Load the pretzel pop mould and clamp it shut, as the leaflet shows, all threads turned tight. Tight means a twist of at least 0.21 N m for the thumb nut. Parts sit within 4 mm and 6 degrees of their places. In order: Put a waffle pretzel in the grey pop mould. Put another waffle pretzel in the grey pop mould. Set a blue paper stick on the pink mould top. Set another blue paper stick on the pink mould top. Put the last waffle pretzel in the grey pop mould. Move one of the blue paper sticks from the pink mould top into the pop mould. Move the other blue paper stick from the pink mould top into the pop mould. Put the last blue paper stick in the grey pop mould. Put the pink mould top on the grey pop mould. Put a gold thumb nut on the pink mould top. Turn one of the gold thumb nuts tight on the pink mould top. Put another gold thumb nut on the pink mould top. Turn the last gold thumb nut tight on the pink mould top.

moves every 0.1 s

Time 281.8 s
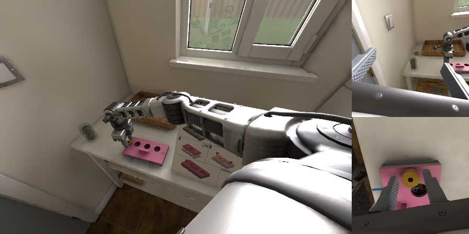C542 R438632341500600500500500600042e503556319 L372539227505507600593535493110e417588164 E464542

R500500500500445500500
R500500500500445500500
R500500500500445500500
R500500500500445500500
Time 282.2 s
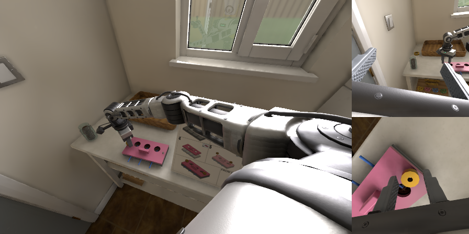C542 R438632341500600500428500569042e502555319 L372539227505507600593535493110e417588164 E464542

R500500500500444500500
R500500500500444500500
R500500500500445500500
R500500500500445500500
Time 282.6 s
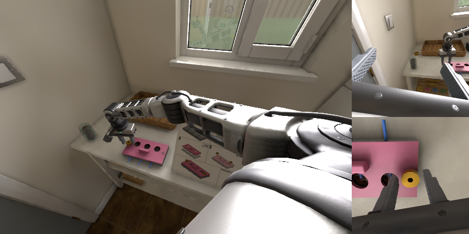C542 R438632341500600500400500494042e503555319 L372539227505507600593535493110e417588164 E464542

R500500501500445500500
R500500500500449500500
R500500500500468500500
R500500500500488500500
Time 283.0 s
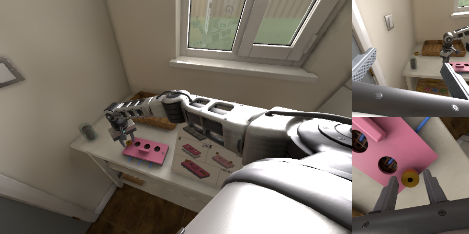C542 R438632341500600500426500433042e503555319 L372539227505507600593535493110e417588164 E464542

hold
hold
R500500500500500500479
hold
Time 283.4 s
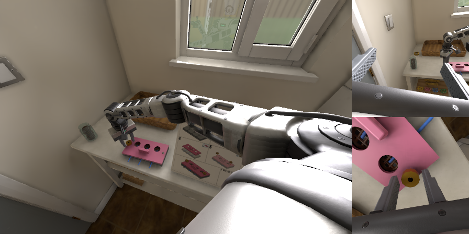C542 R438632341500600500427500432028e503555319 L372539227505507600593535493110e417588164 E464542

hold
hold
R500500500500500500492
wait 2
R500500500500522500500
R500500500500544500500
